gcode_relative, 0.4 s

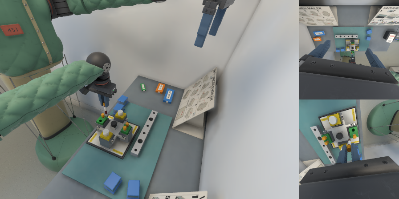R 594 41 230, 1 0 -100, -97 -23 -1, 13. L 912 158 609, 0 0 -100, 0 -100 0, 110. Base. Camera 1001 -279 740, -35 64 -68, 82 56 11

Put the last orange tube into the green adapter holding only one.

T1 G91 G1 X-12.2 Y-22.2 Z-24.1 A0.0 B0.0 C0.0 S9.8
T2 G91 G1 X0.3 Y-0.6 Z-0.1
